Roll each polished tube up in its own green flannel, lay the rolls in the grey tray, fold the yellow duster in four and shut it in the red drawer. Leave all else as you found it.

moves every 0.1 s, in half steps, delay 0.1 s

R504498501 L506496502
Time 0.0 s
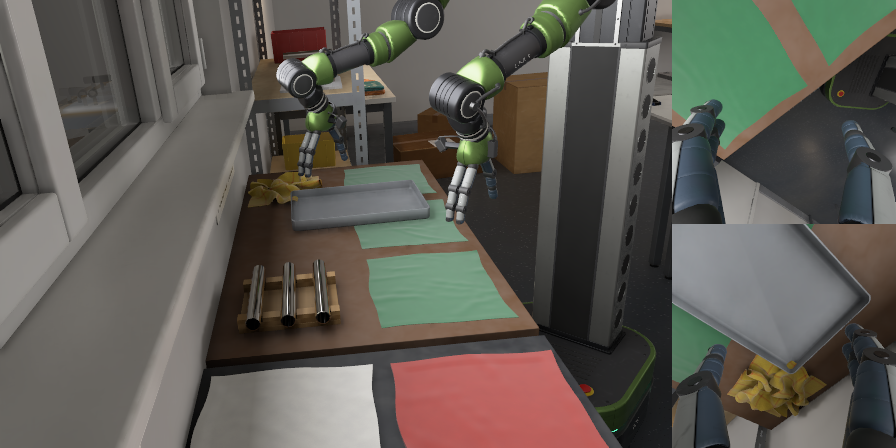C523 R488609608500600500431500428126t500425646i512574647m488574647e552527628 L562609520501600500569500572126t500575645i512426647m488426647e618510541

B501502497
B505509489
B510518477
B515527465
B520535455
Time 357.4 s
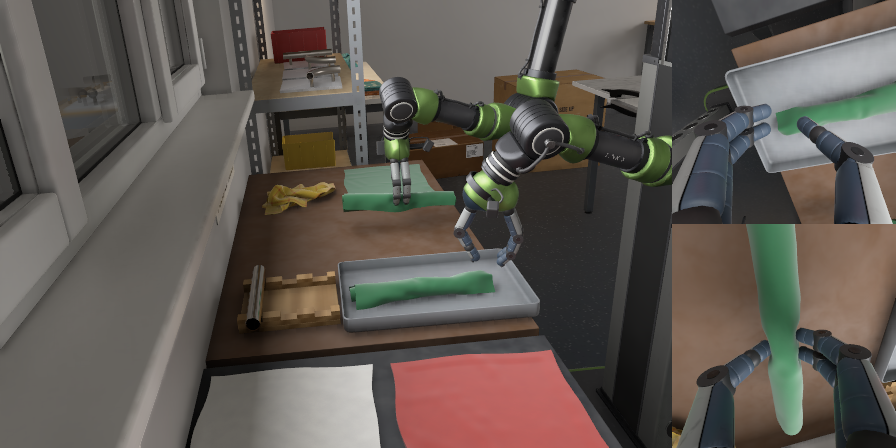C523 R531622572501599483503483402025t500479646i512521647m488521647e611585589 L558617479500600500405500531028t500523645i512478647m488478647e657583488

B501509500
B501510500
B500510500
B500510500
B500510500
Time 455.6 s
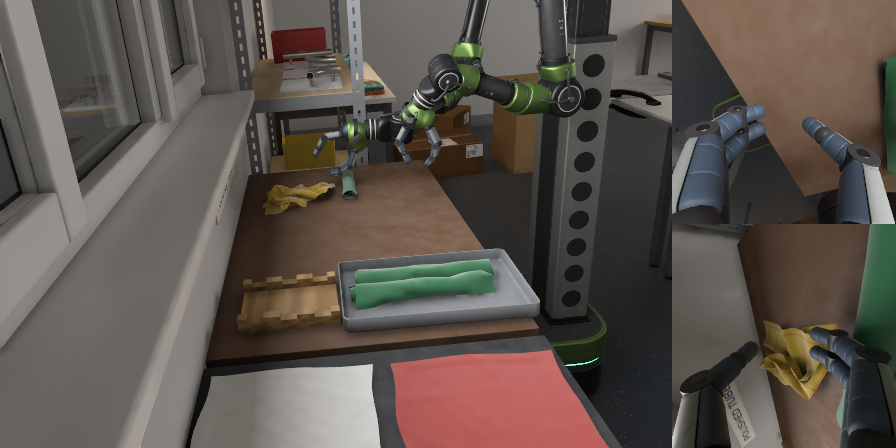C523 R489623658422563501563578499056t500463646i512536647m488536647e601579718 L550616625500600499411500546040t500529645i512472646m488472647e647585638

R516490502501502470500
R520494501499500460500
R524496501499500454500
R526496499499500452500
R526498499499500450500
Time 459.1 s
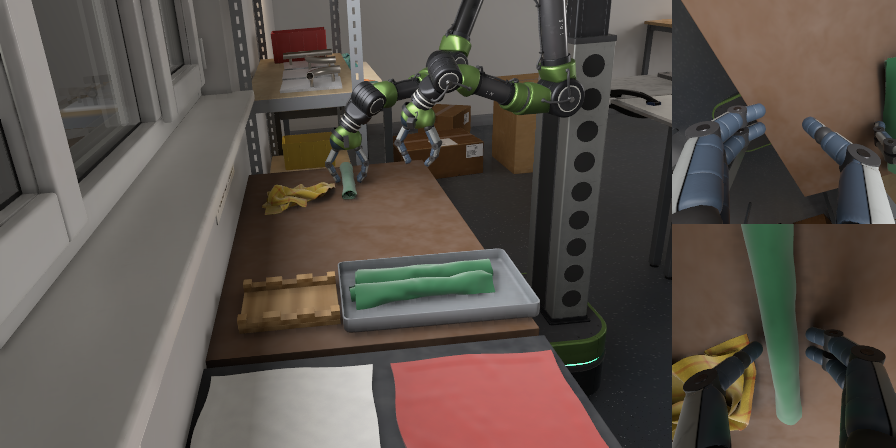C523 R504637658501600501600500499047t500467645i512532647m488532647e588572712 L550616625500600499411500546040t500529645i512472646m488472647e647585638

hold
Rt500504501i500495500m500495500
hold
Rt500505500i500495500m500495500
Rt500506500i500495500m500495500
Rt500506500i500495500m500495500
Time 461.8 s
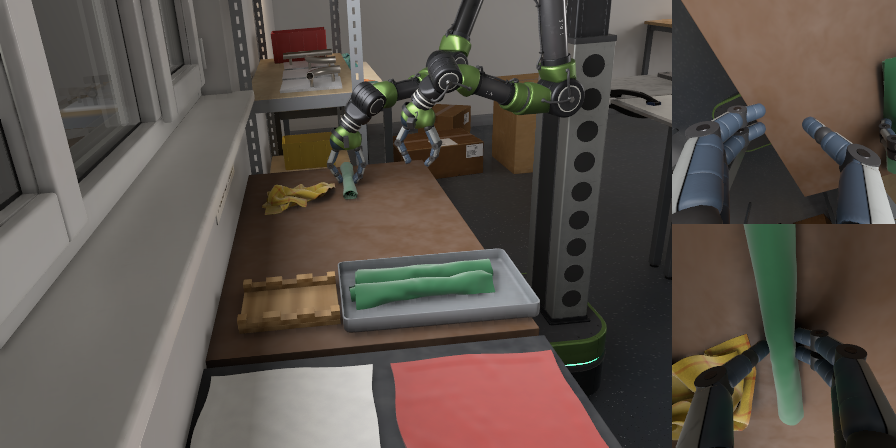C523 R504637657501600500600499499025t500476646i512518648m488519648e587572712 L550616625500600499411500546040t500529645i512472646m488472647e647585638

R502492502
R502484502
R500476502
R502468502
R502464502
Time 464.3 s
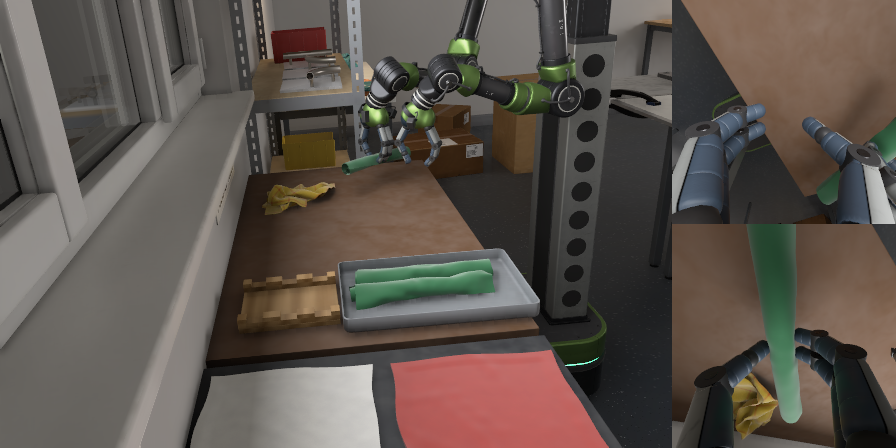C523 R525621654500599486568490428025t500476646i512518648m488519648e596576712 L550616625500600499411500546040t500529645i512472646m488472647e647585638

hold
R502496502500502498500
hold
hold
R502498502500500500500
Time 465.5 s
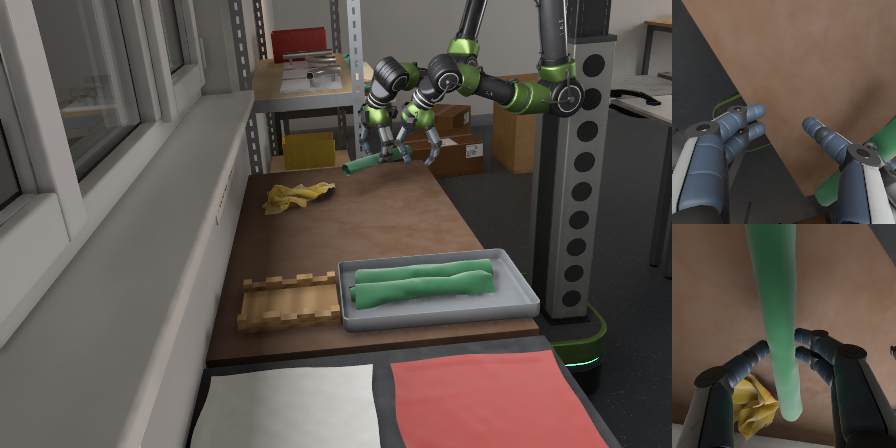C523 R525621654501599486567489427025t500476646i512518648m488519648e596575711 L550616625500600499411500546040t500529645i512472646m488472647e647585638

B500506500
B500507500
B500508500
B500509500
B500510500
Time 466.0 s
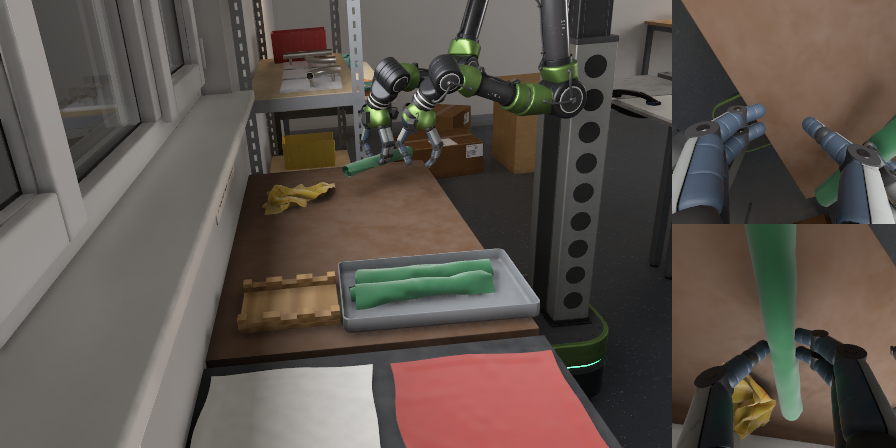C523 R526621650501599486567489427025t500476646i512518648m488519648e596575707 L550616621500600499411500546040t500529645i512472646m488472647e647585634

B500511500
B500511500
B500510500
B500510500
B500509500
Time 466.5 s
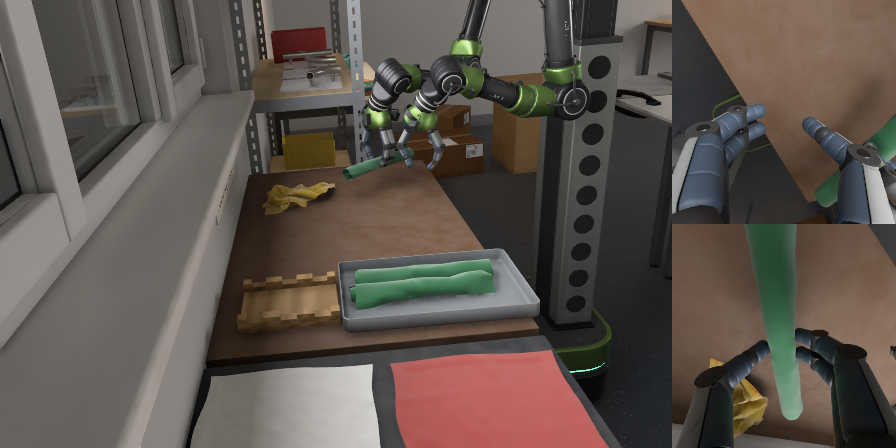C523 R526621645501599486567489427025t500476646i512518648m488519648e596575702 L551616615500600499411500546040t500529645i512472646m488472647e647585629

B500509500
B500507500
B500506500
B500505500
hold
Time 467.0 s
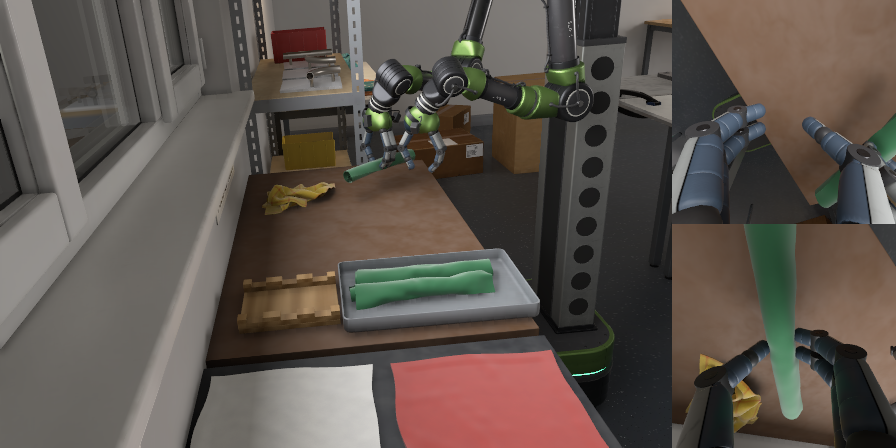C523 R526621641501599486567489427025t500476646i512518648m488519648e596575698 L551616611500600499411500546040t500529645i512472646m488472647e647585625

hold
R502496502 B500501500
B500502500
B500504500
B500505500
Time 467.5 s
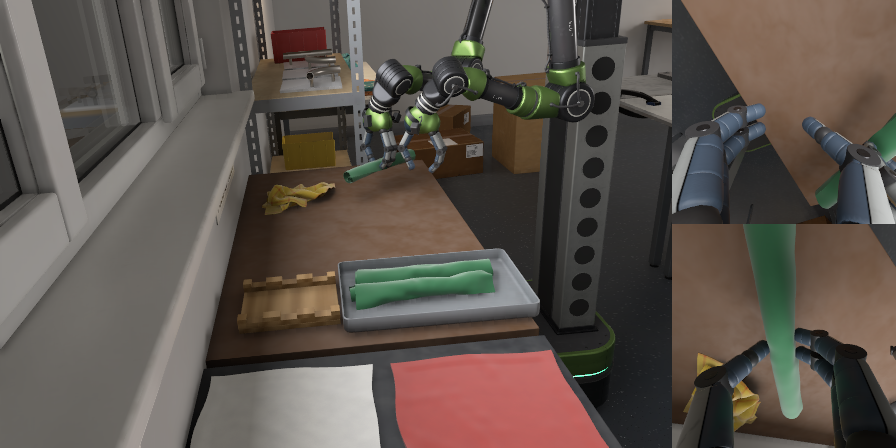C523 R526621640501599486567489427025t500476646i512518648m488519648e596575697 L551616611500600499411500546040t500529645i512472646m488472647e647585624

B500507500
B500508501
B500509500
B500509500
B500510500
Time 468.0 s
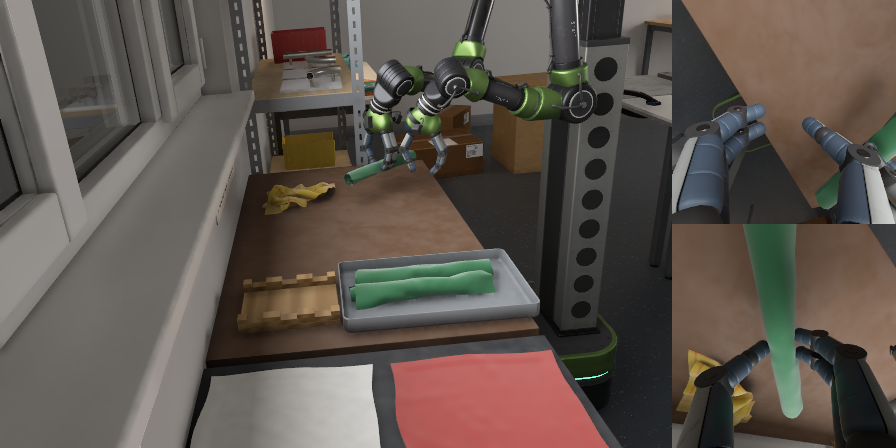C523 R526621636501599486567489427025t500476646i512518648m488519648e596575693 L551616606500600499411500546040t500529645i512472646m488472647e647585620

B500511500
B500511500
B500510500
B500510500
B500509500
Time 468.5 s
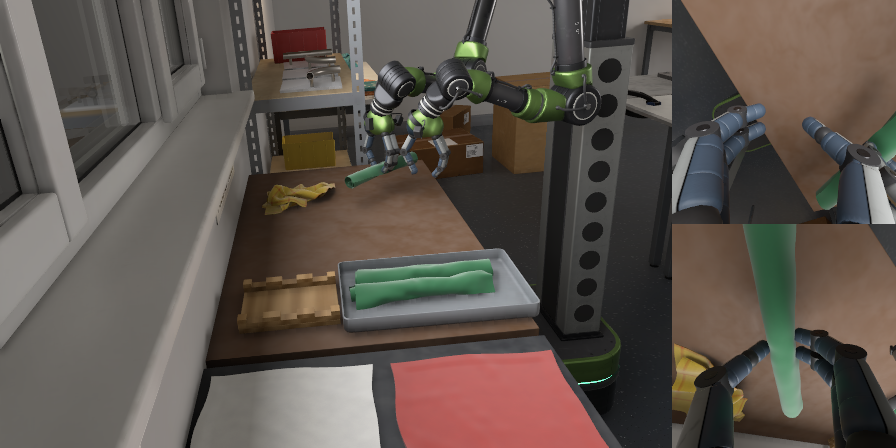C523 R526621630501599486567489427025t500476646i512518648m488519648e596575687 L551616601500600499411500546040t500529645i512472646m488472647e647585614

B500508500
B500506500
B500505500
B500504500
hold
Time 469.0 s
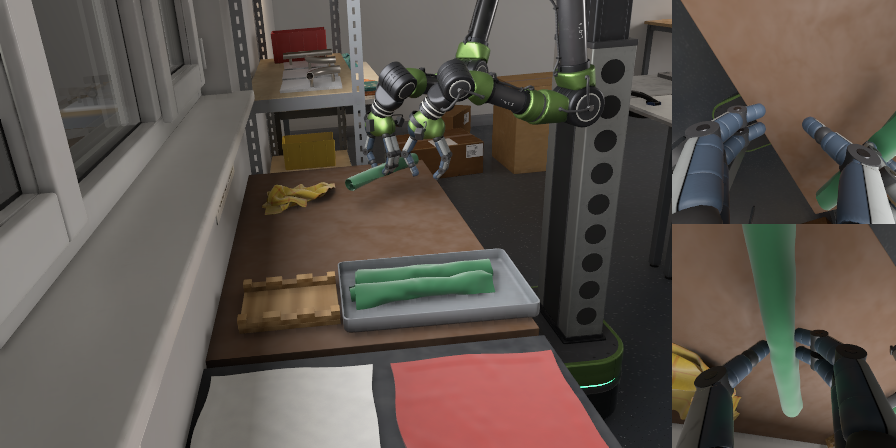C523 R526621627501599486567489427025t500476646i512518648m488519648e596575684 L551616597500600499411500546040t500529645i512472646m488472647e647585611

B500501500
B500501500
B500503500
B500505500
B500506500
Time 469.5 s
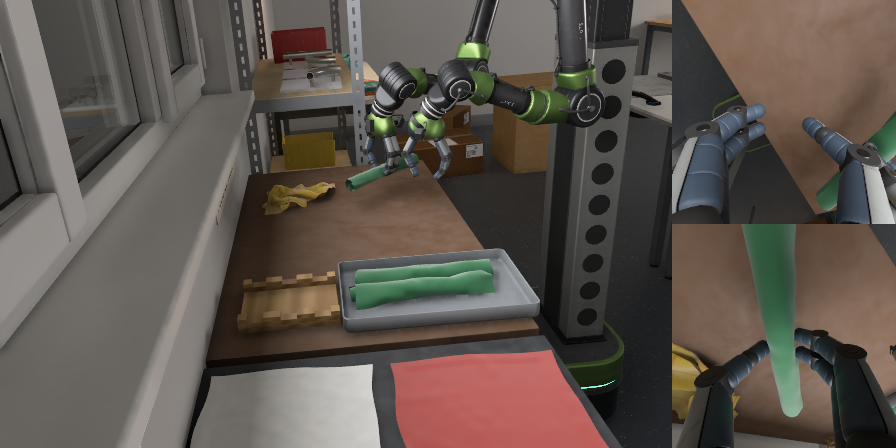C523 R526621626501599486567489427025t500476646i512518648m488519648e596575683 L551616596500600499411500546040t500529645i512472646m488472647e647585610

B500507500
B500508500
B500510500
B500510500
B500510500
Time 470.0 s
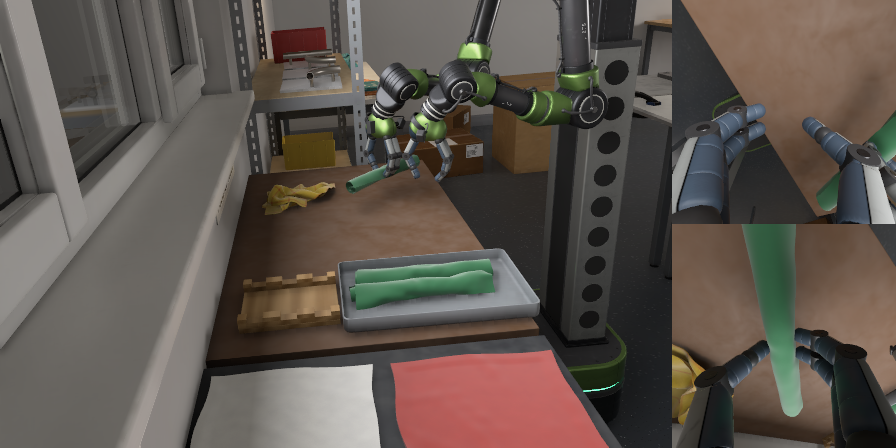C523 R526621621501599486567489427025t500476646i512518648m488519648e596575678 L551616592500600499411500546040t500529645i512472646m488472647e648585605

B500510501
B500511501
B500510500
B500510500
B500509500
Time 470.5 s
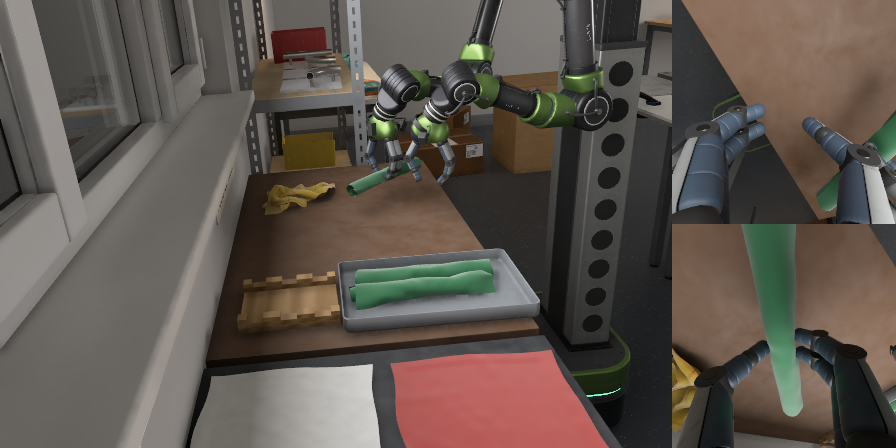C523 R527621616501599486567489427025t500476646i512518648m488519648e597575673 L552616586500600499411500546040t500529645i512472646m488472647e648585600

B500507500
B500506500
B500505500
hold
B500501500
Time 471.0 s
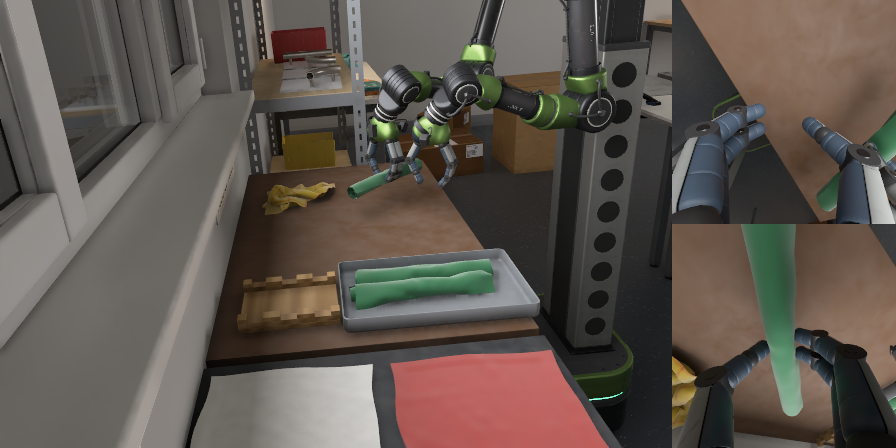C523 R527621612501599486567489427025t500476646i512518648m488519648e597575670 L552616583500600499411500546040t500529645i512472646m488472647e648585597

hold
B500502500
B500504500
B500506500
B500507500
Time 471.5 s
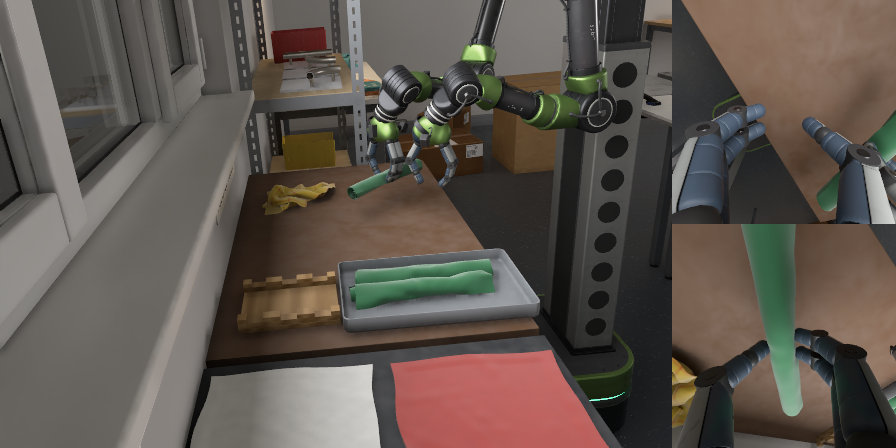C523 R527621611501599486567489427025t500476646i512518648m488519648e597575668 L552616582500600499411500546040t500529645i512472646m488472647e648585595

B500508500
B500509500
B500509500
B500510500
B500510500
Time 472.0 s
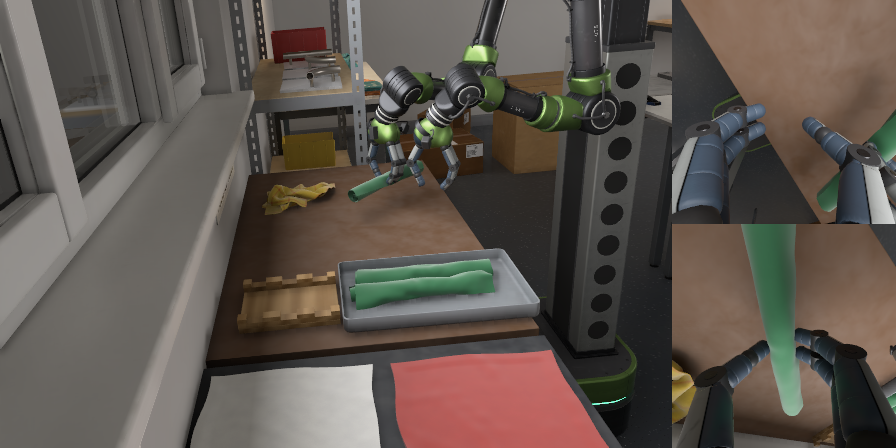C523 R527621607501599486567489427025t500476646i512518648m488519648e597575664 L552616577500600499411500546040t500529645i512472646m488472647e648585591

B500511500
B500510500
B500510500
B500509500
B500508500
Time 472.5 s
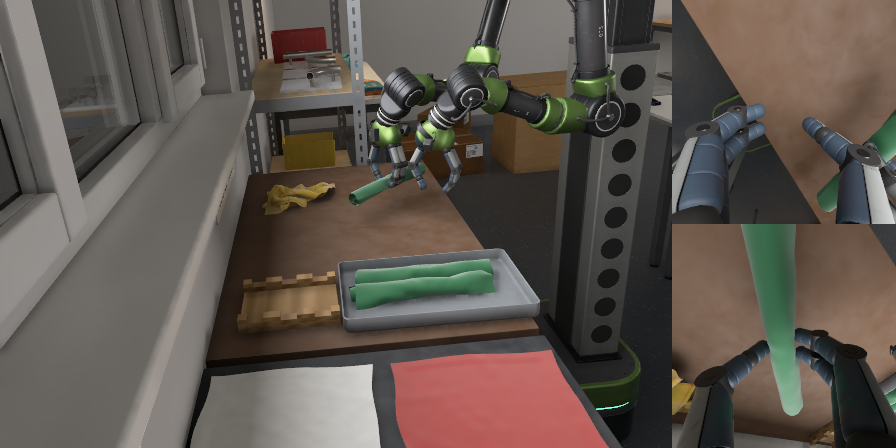C523 R527621601501599486567489427025t500476646i512518648m488519648e597575658 L552616572500600499411500546040t500529645i512472646m488472647e648585585

B500507500
B500505500
B500504500
hold
hold
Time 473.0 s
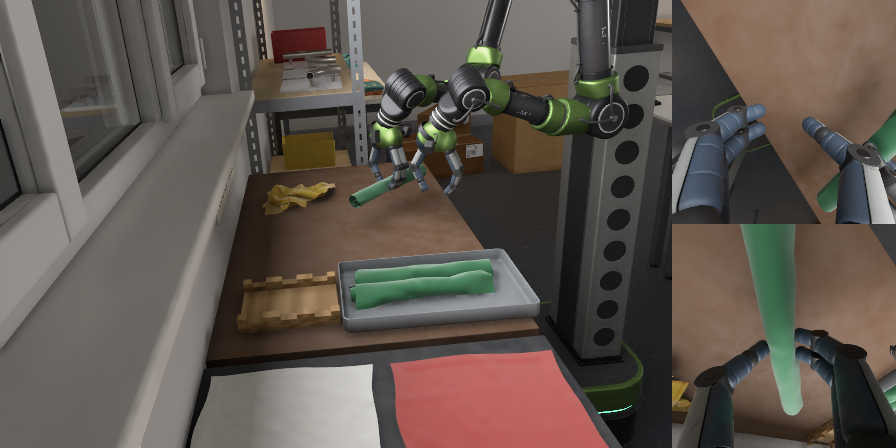C523 R527621598501599486567489427025t500476646i512518648m488519648e597575656 L552616569500600499411500546040t500529645i512472646m488472647e648585583

B501501500
B501503500
B500505500
B500506500
B500507500
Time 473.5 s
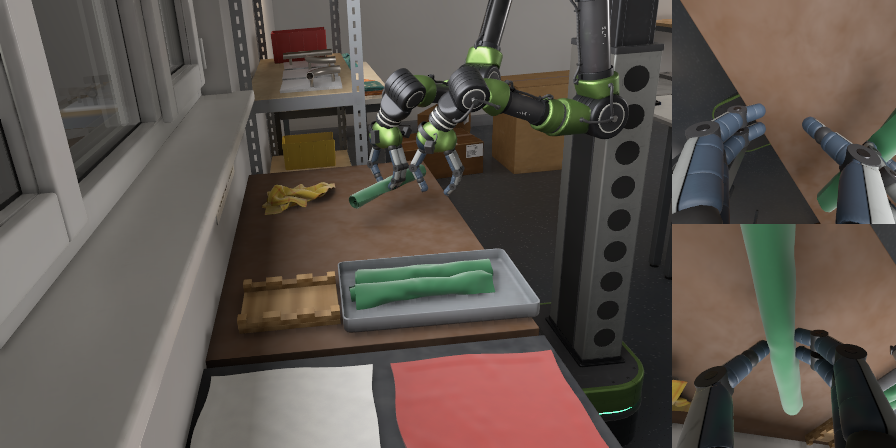C523 R527621597501599486567489427025t500476646i512518648m488519648e597575654 L552616568500600499411500546040t500529645i512472646m488472647e648585581

B500508500
B500509500
B500510500
B500511500
B500511500
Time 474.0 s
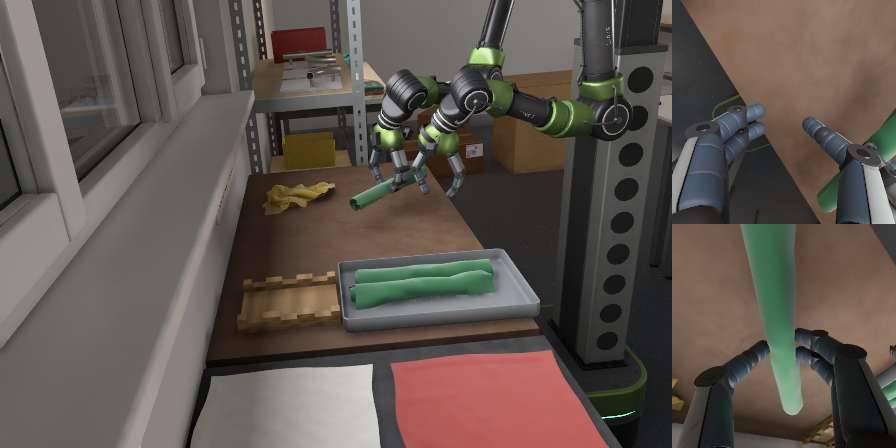C523 R527621592501599486567489427025t500476646i512518648m488519648e597575649 L552616562500600499411500546040t500529645i512472646m488472647e648585576

B500510500
B500510500
B500510500
B500509500
B500507500
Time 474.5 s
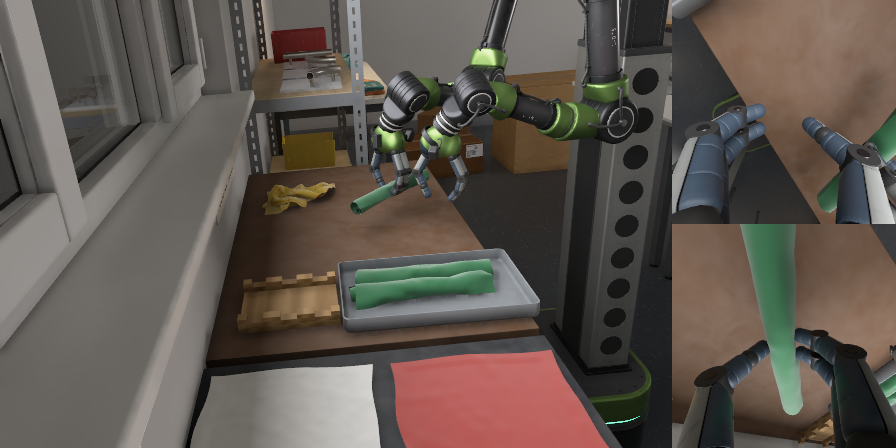C523 R527621587501599486567489427025t500476646i512518648m488519648e597575644 L552616557500600499411500546040t500529645i512472646m488472647e648585571

B500506500
B500504500
B500503500
hold
hold
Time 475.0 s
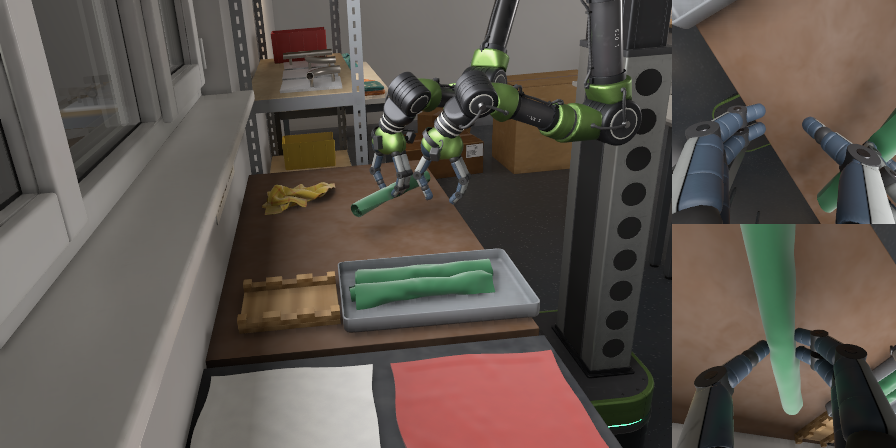C523 R527621584501599486567489427025t500476646i512518648m488519648e597575642 L552616555500600499411500546040t500529645i512472646m488472647e649585569

B500502500
B500504500
B500505500
B500506501
B500508501
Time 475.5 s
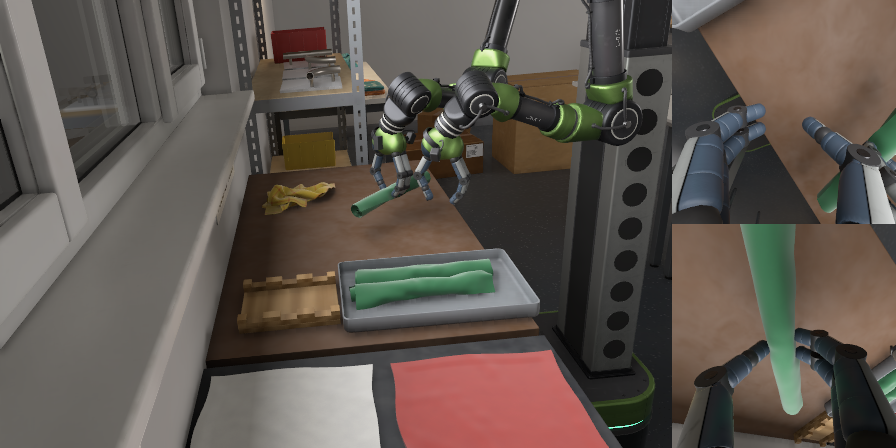C523 R527621583501599486567489427025t500476646i512518648m488519648e597575640 L552616553500600499411500546040t500529645i512472646m488472647e649585567

B500509500
B500510499
B500510500
B500511500
B500511500
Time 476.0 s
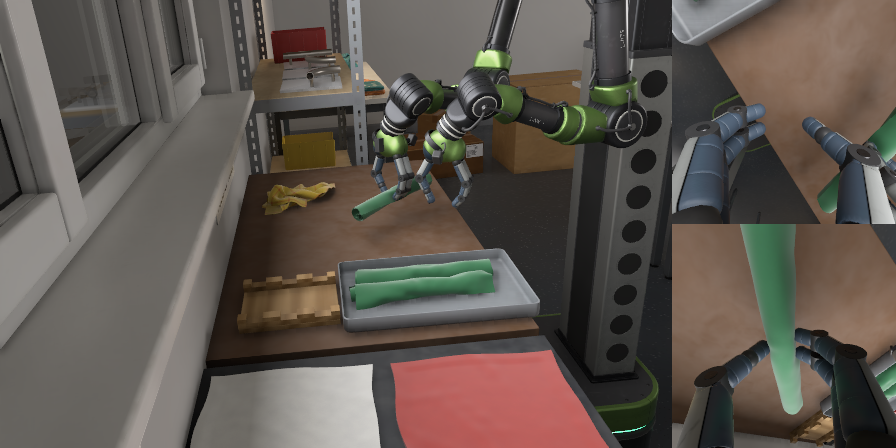C523 R528621577501599486567489427025t500476646i512518648m488519648e597575635 L553616548500600499411500546040t500529645i512472646m488472647e649585562

B500510500
B500509500
B500509500
B500508500
B500507500
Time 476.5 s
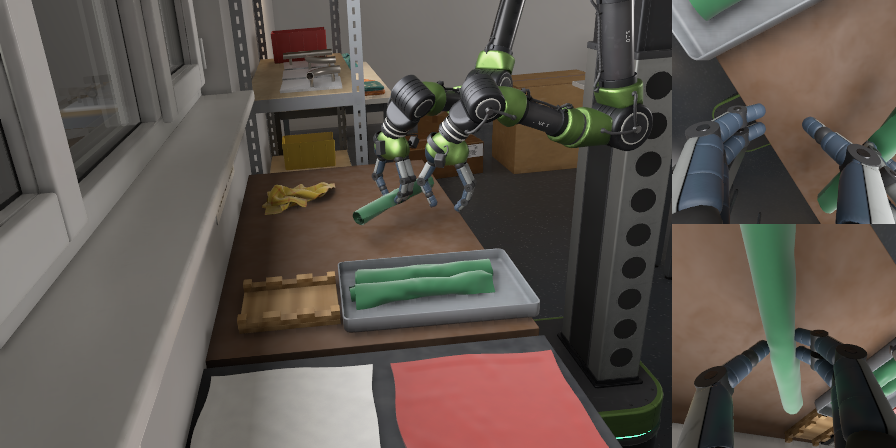C523 R528621572501599486567489427025t500476646i512518648m488519648e598575630 L553616543500600499411500546040t500529645i512472646m488472647e649585557

B500506500
B500504500
hold
B500501500
hold
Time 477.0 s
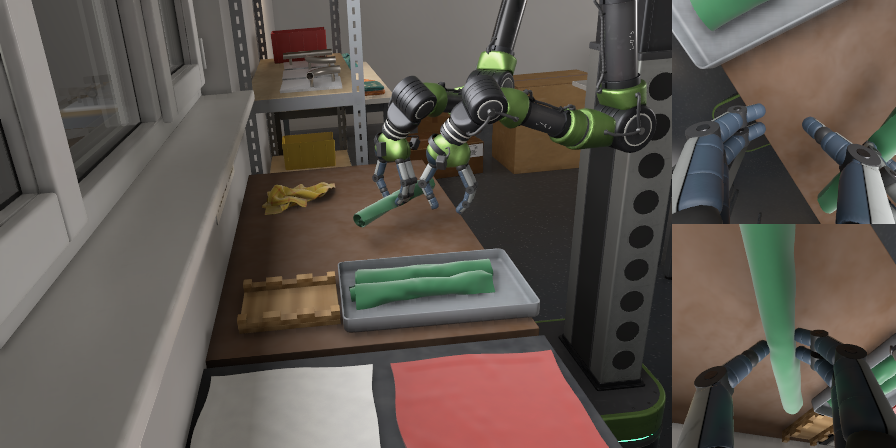C523 R528621570501599486567489427025t500476646i512518648m488519648e598575628 L553616541500600499411500546040t500529645i512472646m488472647e649585555

B500503500
B500505500
B500506500
B500507500
B500508500
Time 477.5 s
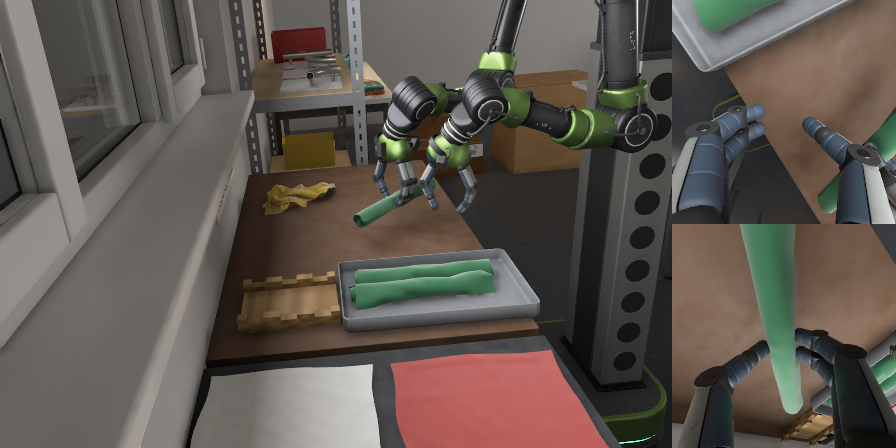C523 R528621568501599486567489427025t500476646i512518648m488519648e598575626 L553616539500600499411500546040t500529645i512472646m488472647e649585553

B500510500
B500510500
B500510500
B500510500
B500511500
